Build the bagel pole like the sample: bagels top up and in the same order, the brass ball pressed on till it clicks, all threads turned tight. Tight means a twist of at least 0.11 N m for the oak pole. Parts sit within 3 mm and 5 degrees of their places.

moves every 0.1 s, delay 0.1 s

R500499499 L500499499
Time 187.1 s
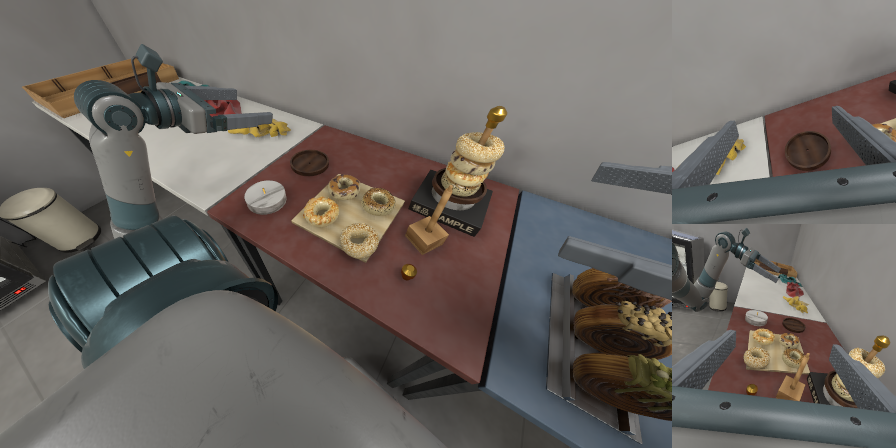C551 R571544294432527568568488573128e647592205 L449560395561529574574513434128e387617317

R500498499 L500498499
R500495499e500496500 L500495499e500496500
R500491498e500492500 L500490498e500491500
R500486498e499487499 L500485498e500486500
R500481498e499482500 L500480498e500481500
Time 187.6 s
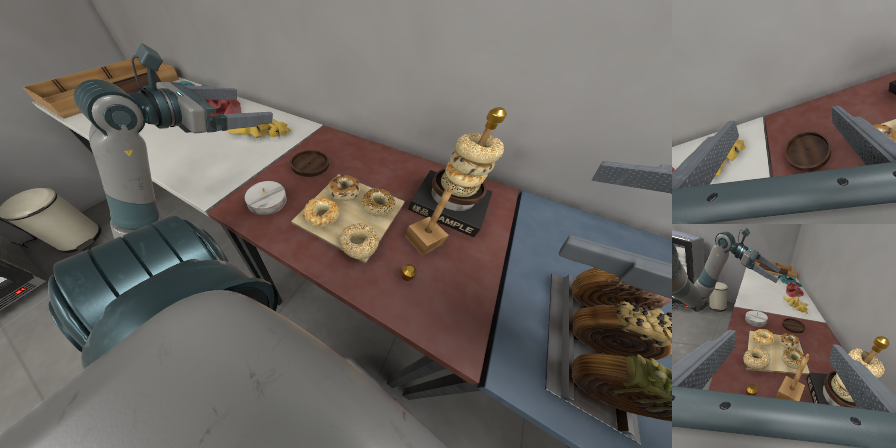C551 R571544294432528568568488573128e647591205 L449559395561529574574512434128e387616317

R500476499e500477500 L500475499e500477500
R500471499e500473501 L500471499e500472502
R500467499e501469503 L499467499e499469503
R500466498e501469503 L499466499e498468504
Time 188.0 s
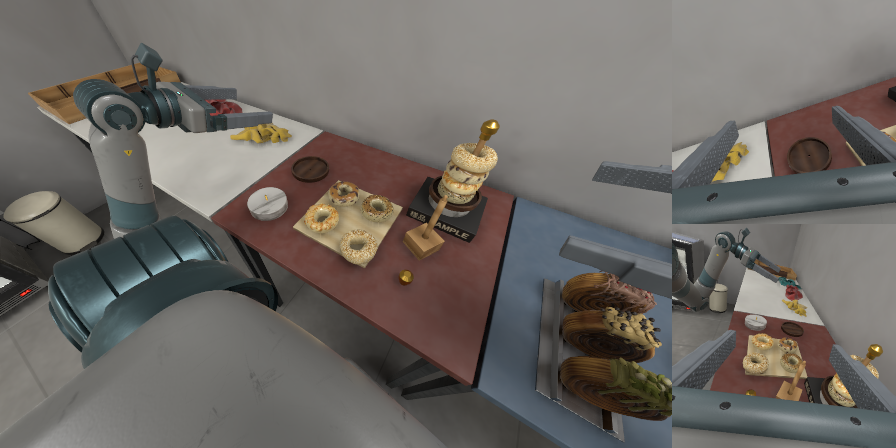C551 R571544294432528568568488573128e647591205 L449559395561529574574513434128e387616317

R500469498e501471502 L500468499e499470502
R500471498e500472501 L500470498e499471502
R500473499e500474500 L500472498e500474500
R500473499e500474500 L500472498e500474500
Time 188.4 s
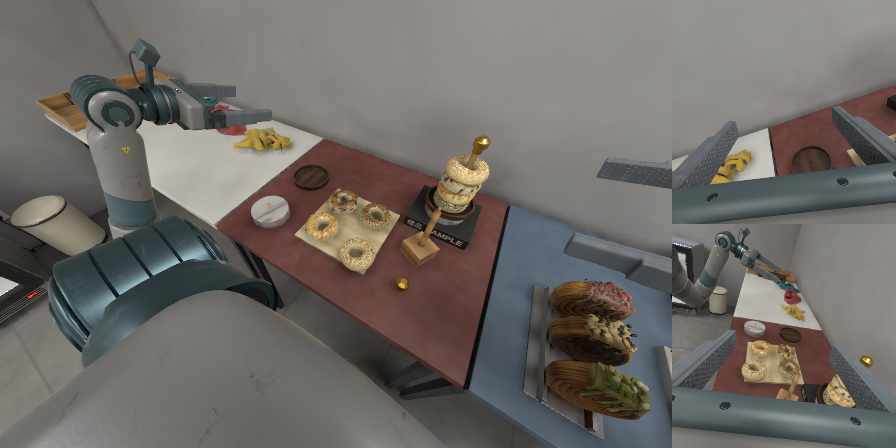C551 R571543294432528568568488573128e647590205 L449558395561529574574513434128e387615318

R499472499e500474500 L500472499e500473500
R499473498e499474500 L500473499e501474499
R499472498e499473500 L500472499e500473500
R500472498e500473500 L500471498e500472500
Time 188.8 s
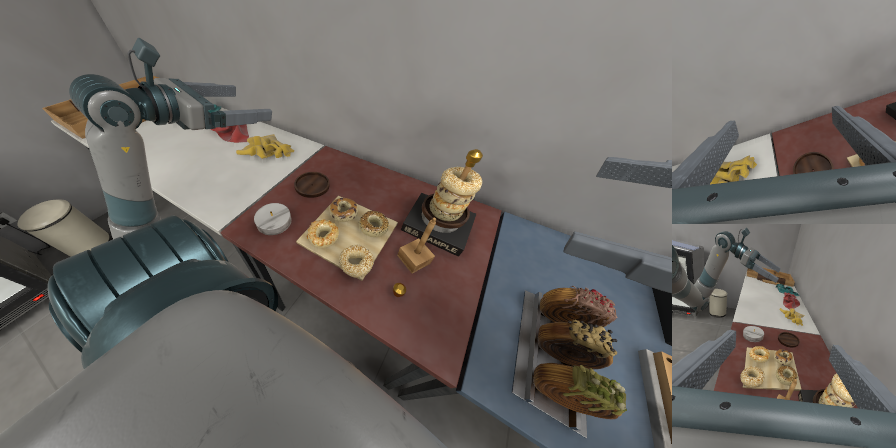C551 R571543294432528568568488573128e647590205 L449558395561529574574513434128e387615318

R500472499e500473500 L500471498e500473500
R500471499e500473500 L500471498e500472501
R500472499e500474500 L500472499e500473500
R500471498e500473500 L500471499e500472501
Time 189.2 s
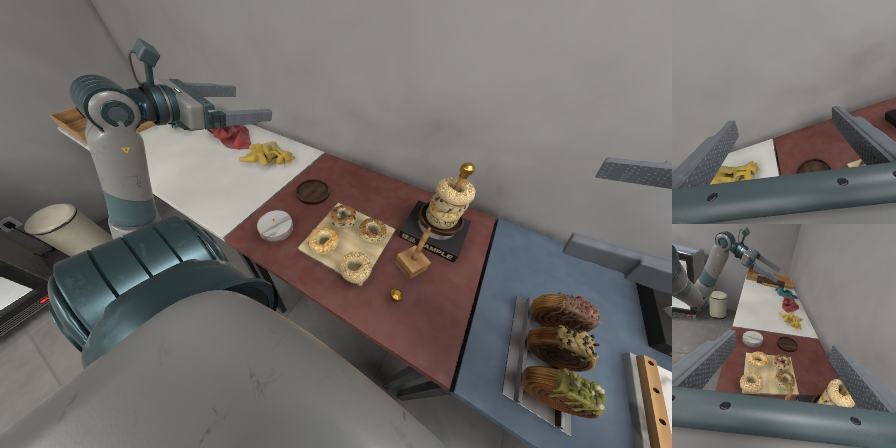C551 R570543294432528568568488573128e647589205 L449558395561529574574513434128e387614318

R500473498e499474500 L500472499e500473500
R500472498e500474500 L499471498e500473500
R500473498e499475500 L499473498e501474499
R500471498e500473501 L500471498e500472500
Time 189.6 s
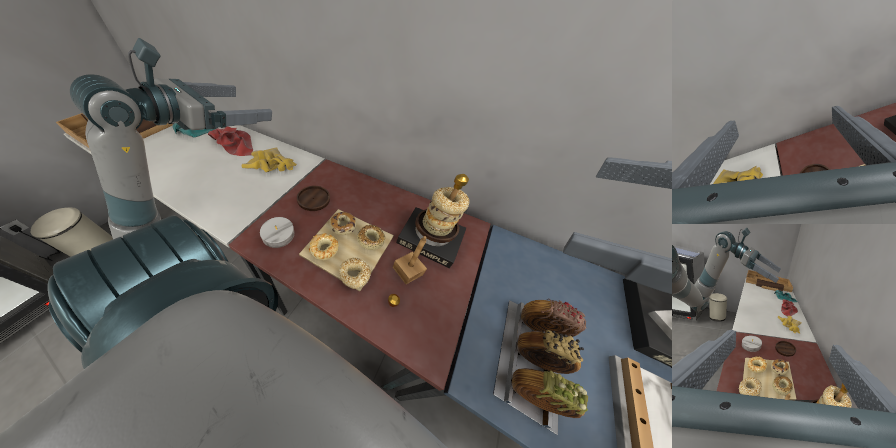C551 R571543294432528568568488573128e647589205 L449558395561529574574513434128e387614318

R500471499e500473500 L500471498e500472501
R500471499e500473500 L500471498e500472501
R500473499e500474499 L500472498e500473500
R500473498e500474500 L500472499e500473500
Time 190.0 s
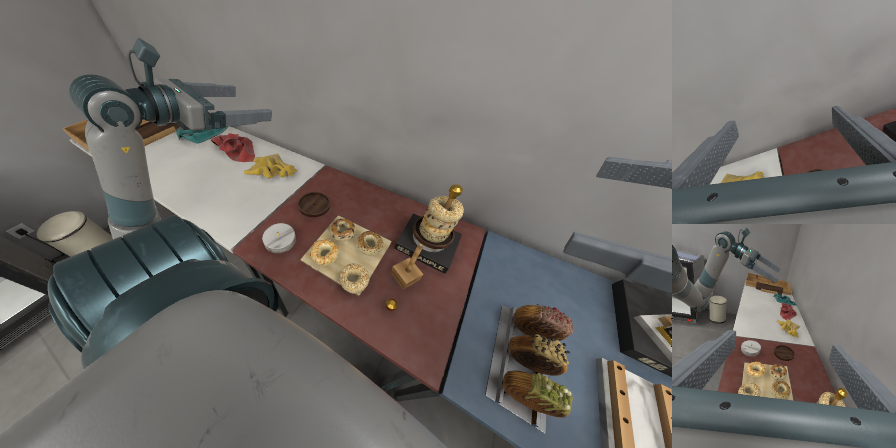C551 R571543294432528568568488573128e647589205 L449558394561529574574513434128e387614318

R500473498e500474500 L500472499e500473500
R500473498e499474500 L500473499e501474500
R500472498e500474500 L500472498e501473500
R500472498e500474500 L500472498e500473500
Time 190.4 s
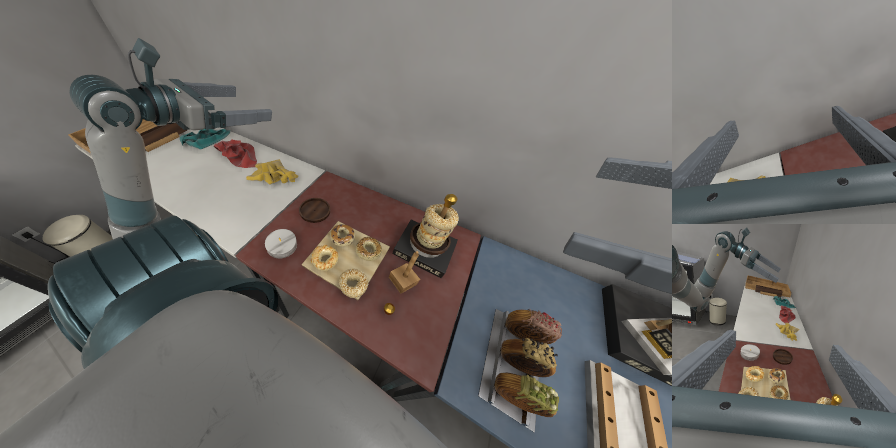C551 R571543294432528568568488573128e647590205 L449558395561529574574513434128e387615318

R500473498e500474500 L500472498e500474500
R500476498e499477498 L500476498e501476498
R500481498e498481497 L500480498e503481496
R500486498e498487498 L500486498e502486497
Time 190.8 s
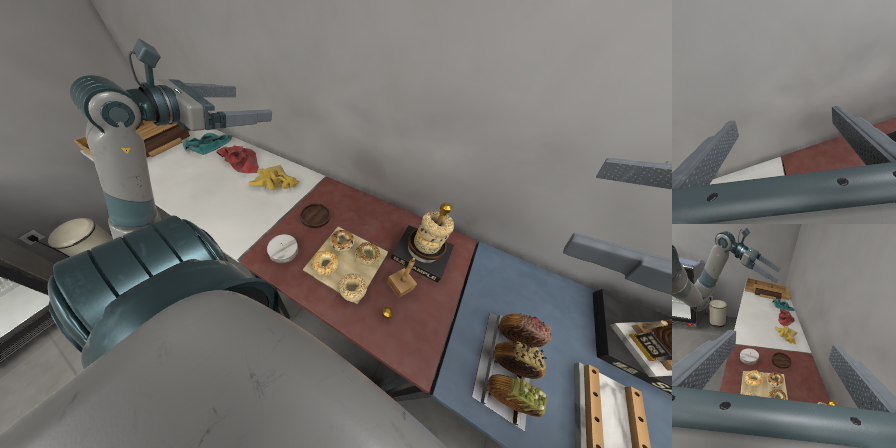C551 R571543294432528568568488573128e647590205 L449559395561529574574512434128e387615317

Re499492499 L500491498e501492499
hold
L500497499
hold
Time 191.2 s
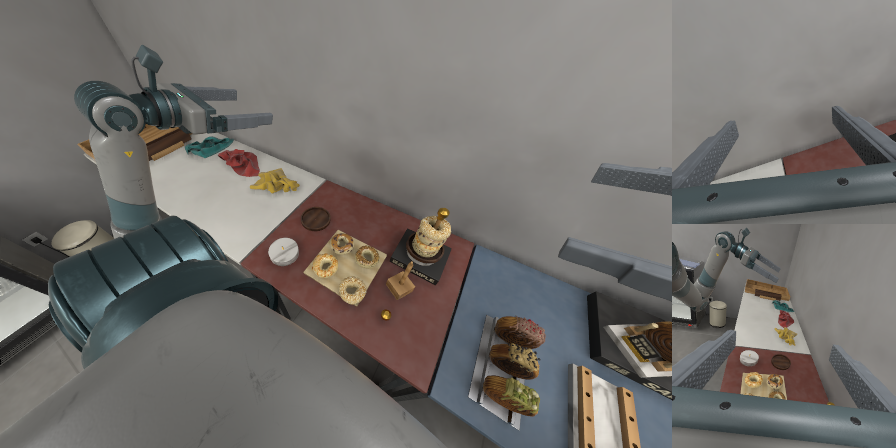C550 R571545294432528568568488573128e647592204 L449560394561529574574512434128e387617316

R499498499
hold
hold
R500499498 B500499500
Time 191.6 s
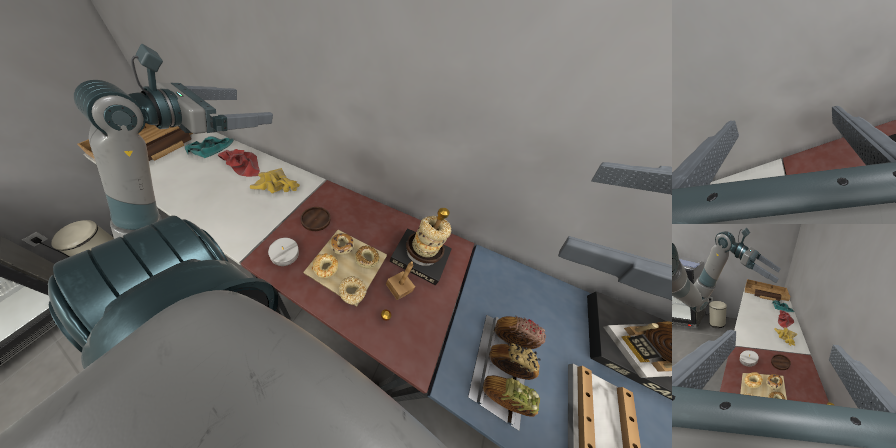C551 R570544294432528568568488573128e647591204 L449560395561529574574512434128e387617316

B498491500
L500498498 B494477500
B489463501
B486452501
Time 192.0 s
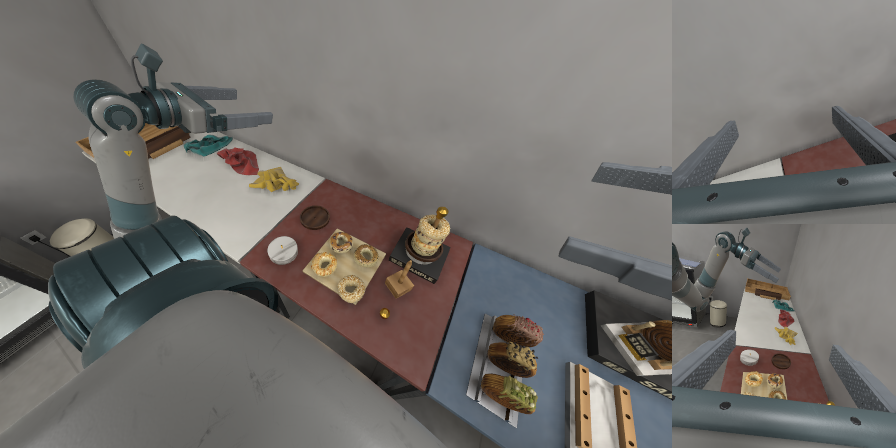C551 R571544293432528568568488573128e650591199 L450561394561530574574512434128e390616312

B485445501
B485444501
B486449501
B488457501
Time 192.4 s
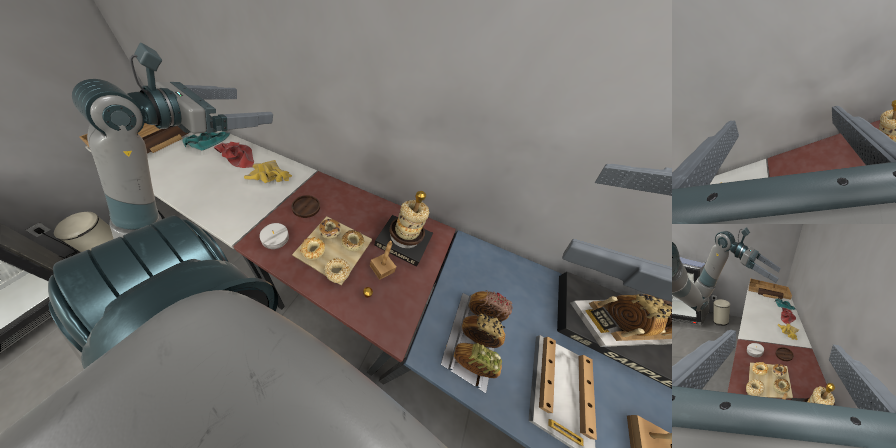C550 R571544294432527568568488573128e647592203 L449559394561529574574513434128e388617316

B492469501
B496484500
hold
hold
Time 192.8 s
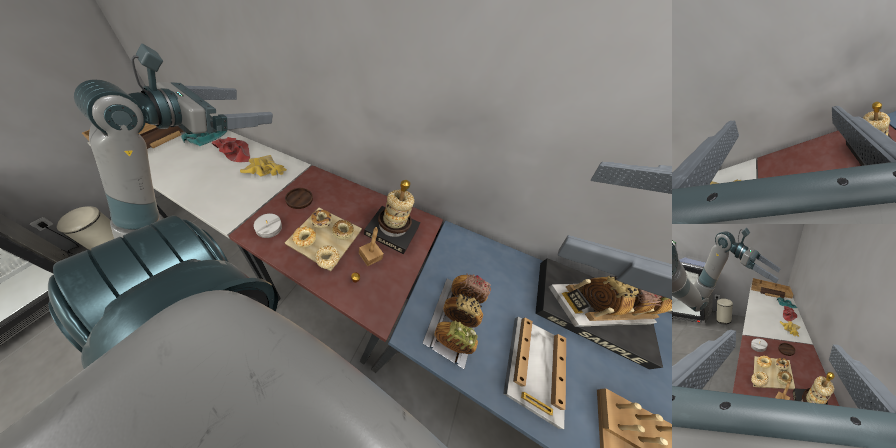C550 R570544295432527568568488573128e645591207 L449559395560529574574513434128e386617318

hold
hold
hold
hold
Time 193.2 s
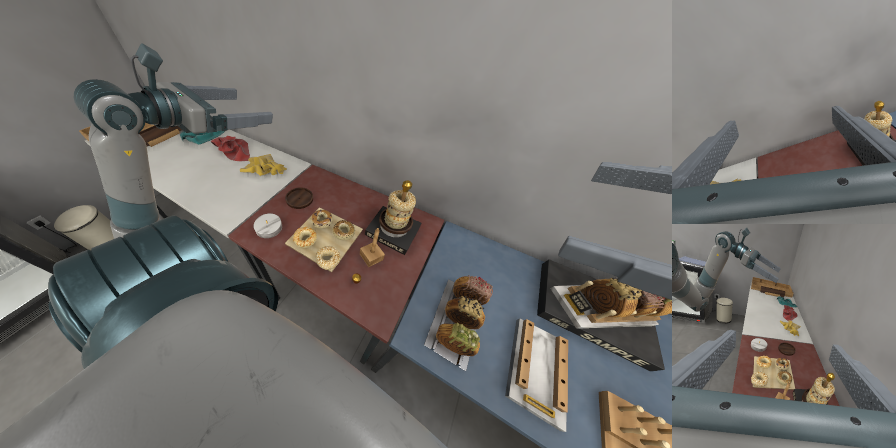C551 R571544294432528568568488573128e647591203 L449560394561529574574512434128e388617316

hold
hold
hold
hold
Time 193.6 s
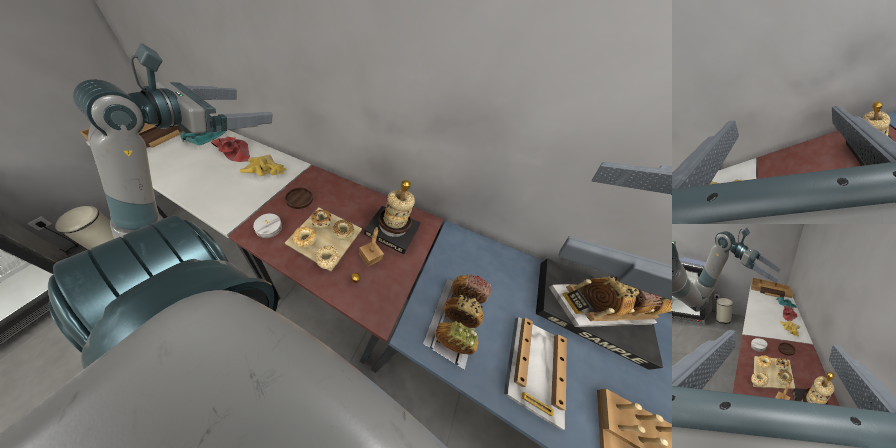C550 R571544294432527568568488573128e646591205 L449559395561529574574513434128e387617317

hold
hold
L500500498
L500508502
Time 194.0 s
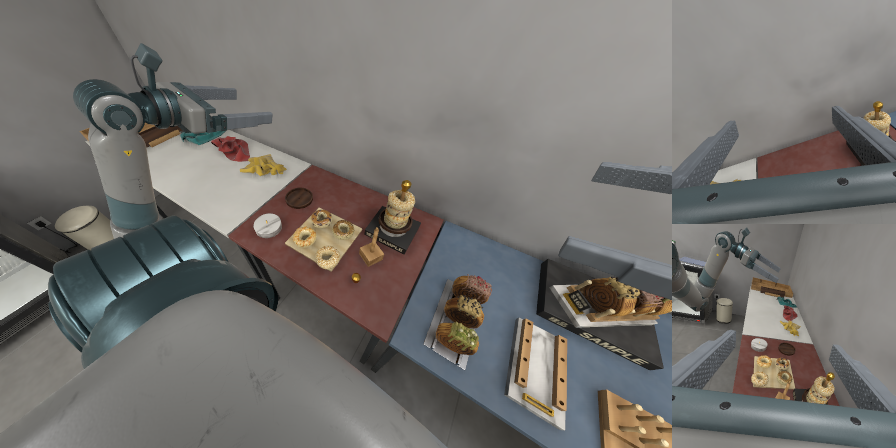C551 R571544294432528568568488573128e647591204 L449559395561529574574512434128e387617316

L501519506499500500500
L501534512
L502546516498501500500
L502555519497501501500
